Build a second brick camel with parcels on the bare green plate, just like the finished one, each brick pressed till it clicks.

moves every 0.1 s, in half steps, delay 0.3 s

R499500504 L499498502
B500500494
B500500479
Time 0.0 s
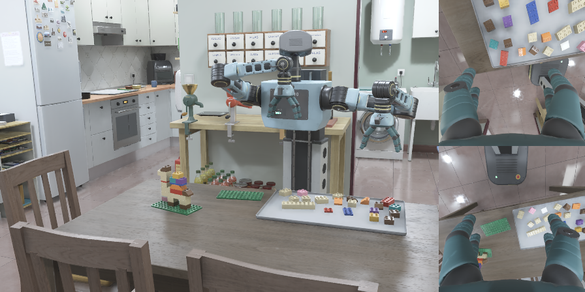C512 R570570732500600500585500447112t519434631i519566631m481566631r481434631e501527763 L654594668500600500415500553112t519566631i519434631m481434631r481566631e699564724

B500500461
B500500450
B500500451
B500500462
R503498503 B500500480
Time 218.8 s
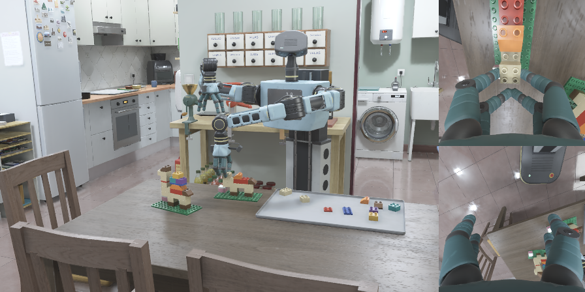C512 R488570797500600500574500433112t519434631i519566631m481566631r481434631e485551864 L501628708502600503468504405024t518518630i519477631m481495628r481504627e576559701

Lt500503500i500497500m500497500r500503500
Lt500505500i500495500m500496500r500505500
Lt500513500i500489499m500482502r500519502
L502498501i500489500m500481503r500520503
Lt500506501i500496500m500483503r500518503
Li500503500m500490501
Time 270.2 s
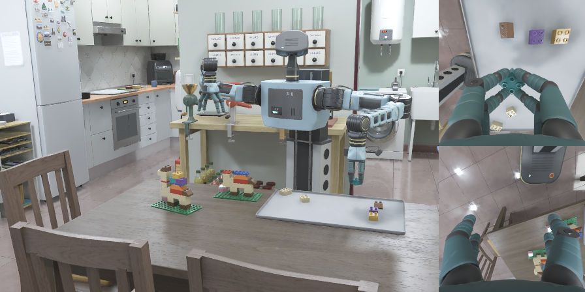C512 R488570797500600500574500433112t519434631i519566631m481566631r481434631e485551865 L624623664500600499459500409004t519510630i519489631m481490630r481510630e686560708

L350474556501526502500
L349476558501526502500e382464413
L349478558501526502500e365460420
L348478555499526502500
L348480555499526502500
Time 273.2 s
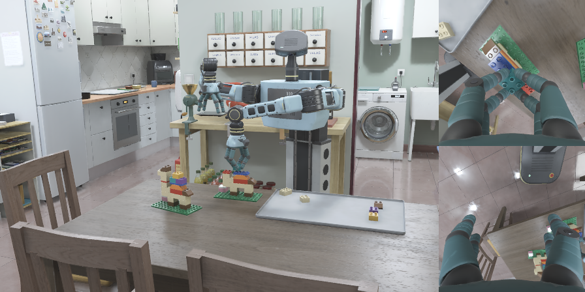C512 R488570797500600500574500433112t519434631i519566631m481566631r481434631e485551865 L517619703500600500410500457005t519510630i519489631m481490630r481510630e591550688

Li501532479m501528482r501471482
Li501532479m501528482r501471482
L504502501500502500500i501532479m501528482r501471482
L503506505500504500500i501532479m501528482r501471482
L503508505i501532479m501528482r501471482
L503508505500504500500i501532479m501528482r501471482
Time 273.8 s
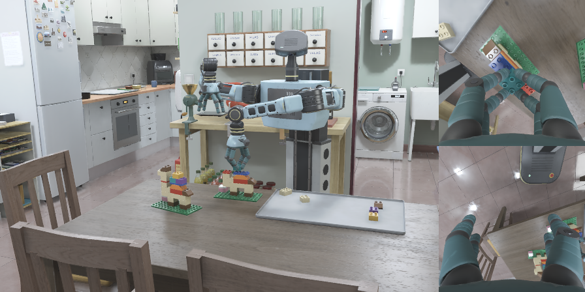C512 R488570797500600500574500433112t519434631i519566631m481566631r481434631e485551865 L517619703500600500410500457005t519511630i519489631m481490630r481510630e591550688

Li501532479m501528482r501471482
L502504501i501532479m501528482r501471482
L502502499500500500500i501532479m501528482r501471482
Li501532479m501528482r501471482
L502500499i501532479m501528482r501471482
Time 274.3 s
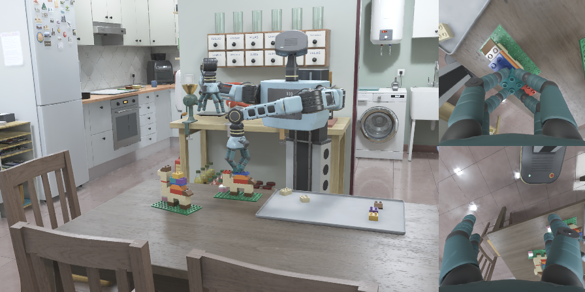C512 R488570797500600500574500433112t519434631i519566631m481566631r481434631e485551865 L517620704500600500409500459005t519511630i519489631m481490630r481510630e591551688

L504500499i501532479m501528482r502471482
L506500502i501532479m502528482r502471482
L505500504i501532479m502528482r502471482
L501500504i502532479m502528482r502471482
L499500502i502532479m502528482r502471482
Li502532479m502528482r502471482
L502500499i502532479m502528482r502471482
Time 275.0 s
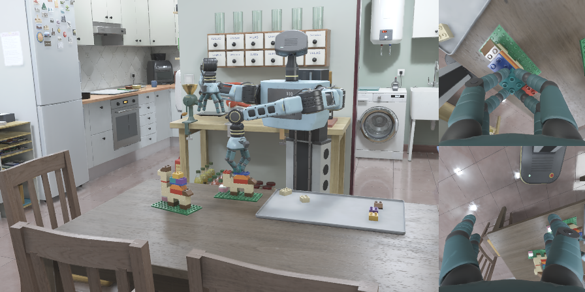C512 R488570797500600500574500433112t519434631i519566631m481566631r481434631e485551865 L517621704500600500409500459005t519511630i519489631m481490630r481510630e591551688

L502504499i502532479m502529482r502471482
L502508499i502532479m502529482r502471482
L504512499t499480490i502534477m502530480r502469480
L504514499t499477488i501537473m501534476r501466476
L502516499t499475485i501540469m501537472r501463472
L502514499t499474484i501541467m501538470r501462470
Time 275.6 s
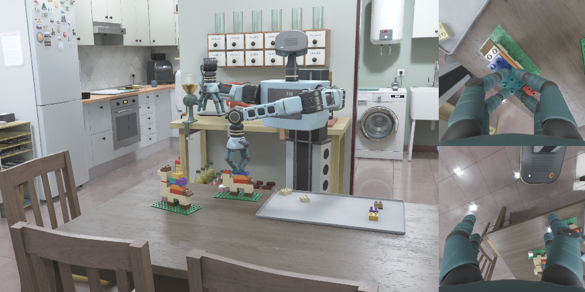C512 R488570797500600500574500433112t519434631i519566631m481566631r481434631e485551865 L517621704500600500409500459005t519511630i519489631m481490630r481510630e591552688

Li501541467m501538470r501462470
Li501541468m501537471r501462471
L502510499i501541468m501537471r501462471
L504502499i501541468m501537471r501462471
L504498499i501541468m501537471r501462471
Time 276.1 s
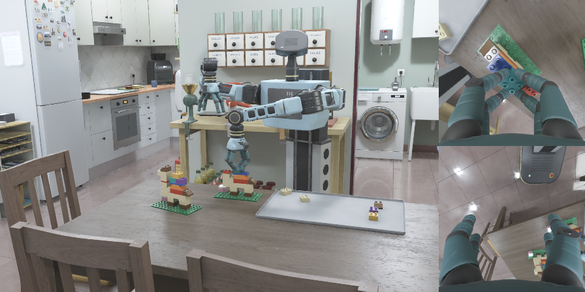C512 R488570798500600500574500433112t519434631i519566631m481566631r481434631e485550865 L517622704500600500409500459004t519510630i519490630m481491630r481510630e590552688

Li501541468m501537470r501462470
Li501541468m501537470r501462470
Li501541467m501537470r501462470
Lt498479489i502535475m502532478r502467478
Lt498482491i502531480m502528482r502471482
Lt499486494i502525486m502522488r502478488
Lt500495498i501509496m501508496r501492496
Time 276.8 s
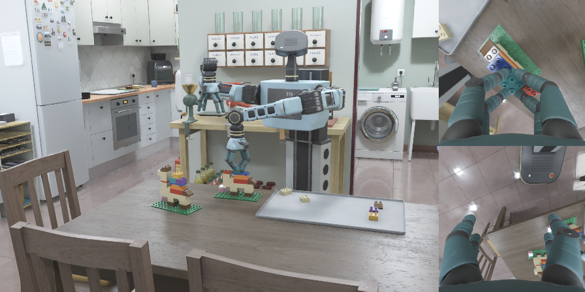C512 R488570797500600500574500433112t519434631i519566631m481566631r481434631e485551865 L517622704500600500409500459004t519510630i519490630m481491630r481510630e591552688

Lt500501500i500499500m500499500r500501500
Lt500503500i500497500m500497500r500503500
Lt500504500i500496500m500496500r500504500
Lt500508500i500491500m500491500r500508500
Lt499509500i500490500m500490501r500510500
Lt499506501i500490500m500489501r500507501
Lt499502501i500492500m500491501r500503501
Li500496500m500495500
Lt500499500i500501500m500501500
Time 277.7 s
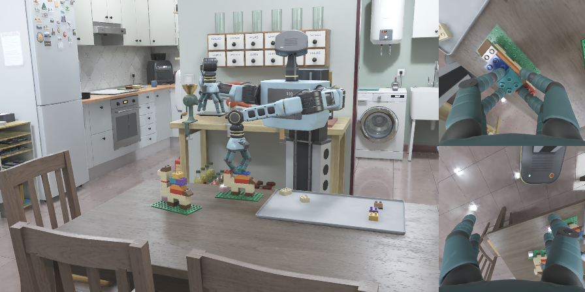C512 R488570797500600500574500433112t519434631i519566631m481566631r481434631e485551865 L517622704500600500409500459026t519522631i519479631m481480630r481521630e591552688

Li500503500m500503500
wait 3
L502488501t500508500i500493500m500493500r500508500
L502474501
L507454498
L520440496500502500500
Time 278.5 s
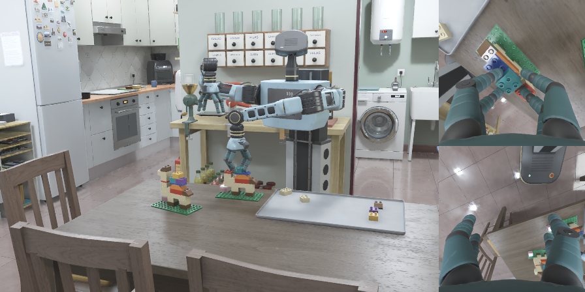C512 R488570797500600500574500433112t519434631i519566631m481566631r481434631e485551865 L517621704500600500409500459029t518522631i519477631m481477631r481522631e591552688

L556442485500506500500
L597456475500512500500
L627484465500514500500
L640508462500514500500
L644532463501514498500
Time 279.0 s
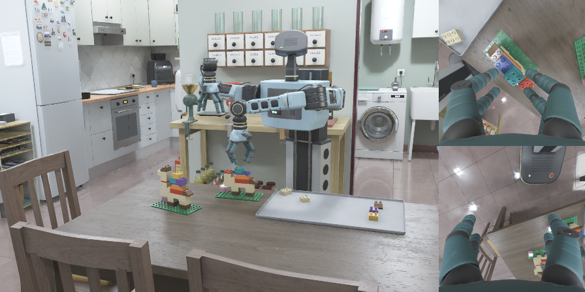C512 R488570797500600500574500433112t519434631i519566631m481566631r481434631e485551865 L524611702500600500407500462042t518529631i519471631m481471631r481529631e599546684

L642544465501512498500
L637554466501512496500e628520492
L635562467501512498500e629522503
L632568468501512498500
L630570470501512498500
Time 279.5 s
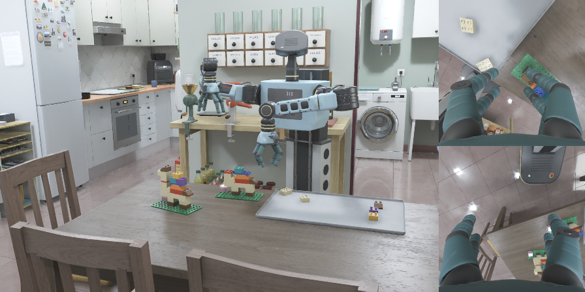C512 R488570797500600500574500433112t519434631i519566631m481566631r481434631e485551865 L554617693499600499404499471042t518529631i519471631m481471631r481529631e628549677

L614568473501512498500
L592564479501510498500
L562556487501508498500
L538548492
L518534495
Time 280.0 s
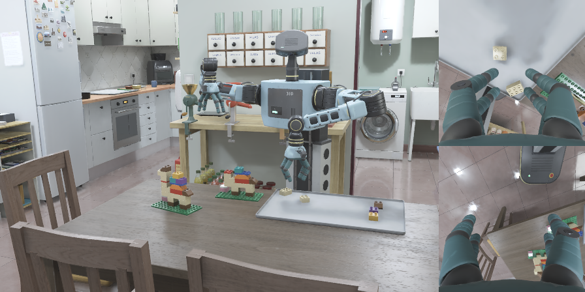C512 R488570797500600500574500433112t519434631i519566631m481566631r481434631e485550865 L579631687499600500402499480042t518529631i519471631m481471631r481529631e653555681

L507522498
L502512501
hold
hold
hold
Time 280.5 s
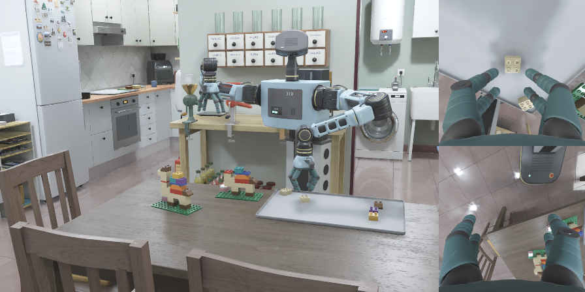C512 R488570797500600500574500433112t519434631i519566631m481566631r481434631e485550865 L584639685500600500402500482042t518529631i519471631m481471631r481529631e655557682

L502498501
hold
L502506501
L500520500
L500534500
L500540500
L502538501
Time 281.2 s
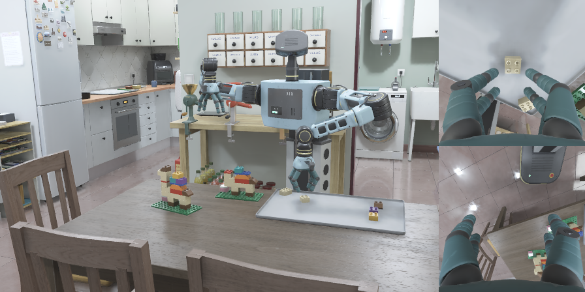C512 R488570797500600500574500433112t519434631i519566631m481566631r481434631e485550865 L584640685500600500402500482042t518529631i519471631m481471631r481529631e655557682

L502530501
L501518502
L501508502
hold
hold
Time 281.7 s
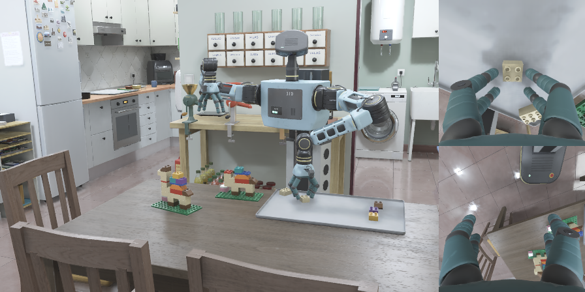C512 R488570797500600500574500433112t519434631i519566631m481566631r481434631e485550865 L583647685500600500402500482042t518529631i519471631m481471631r481529631e653559681

hold
hold
hold
L499500502
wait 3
Lt500494500i500505500m500505500r500493500
Lt500488500i500511500m500512500r500487500
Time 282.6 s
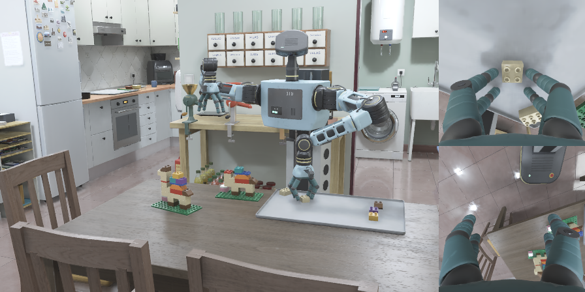C512 R488570797500600500574500433112t519434631i519566631m481566631r481434631e485550865 L583648685500600500402500482042t518529631i519471631m481471631r481529631e652560681

Lt500488500i500511500r500487500
Lt500487500i500511500m500512500r500487500
Lt500501499i500499499m500507500r500494499
Li500499499r500494500
L502500501500502500500t500499499i500503499r500499500
Lt500483495i500521493m500516493r500483492
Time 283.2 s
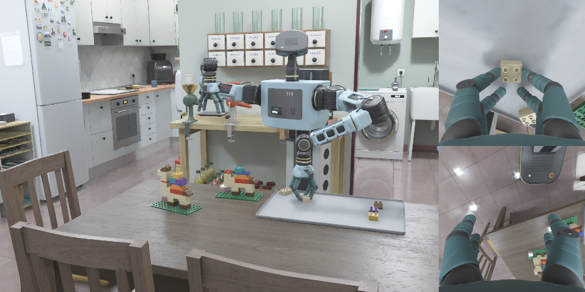C512 R488570797500600500574500433112t519434631i519566631m481566631r481434631e485550865 L583648686500600500402500482028t518520633i519476632m481485631r481514631e652560681

Lt500472488i500537482m500531481r500469480
Lt500466482i500547471m500538471r500461470
L502498501i500547470m500531475r500468474
L502488501m500531476r500469475
L499474502500498500500
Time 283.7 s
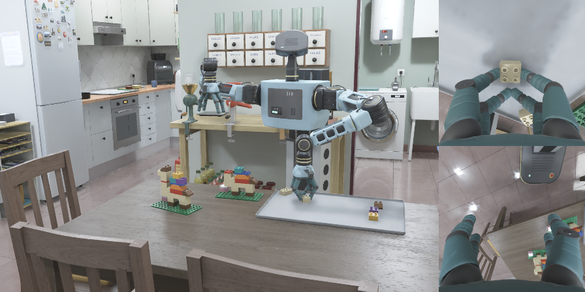C512 R488570797500600500574500433112t519434631i519566631m481566631r481434631e485550865 L583648685500600500402500483025t518517631i519477631m481494627r481504627e652560681

L488454505500492500500i500546471e499482498
L470438510500484500500
L438420519500472500500
L409410527500462500500
L386410533500456500500
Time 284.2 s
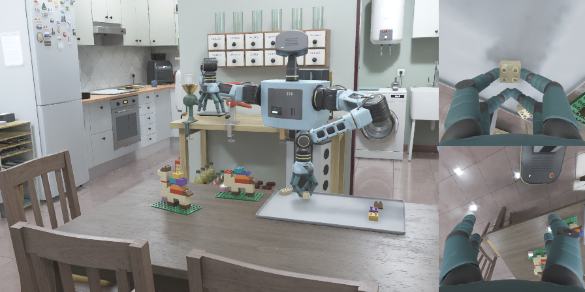C512 R488570797500600500574500433112t519434631i519566631m481566631r481434631e485551865 L581641686500600500402500479024t518517631i519477631m481494627r481504627e652557681

L374416538500456500500e377466480
L367422540500456500500e367464490
L365426541499456502500
L364432543499456502500
L362438545501456502500
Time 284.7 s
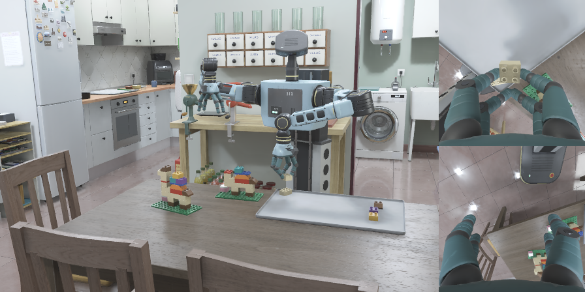C512 R488570797500600500574500433112t519434631i519566631m481566631r481434631e485550865 L558623693501600500413500450024t518517631i519477631m481494627r481504627e631551677

L358446543501454502500
L356456543499452502500
L353470544499450502500
L358486543499450502500
L378512537499452504500
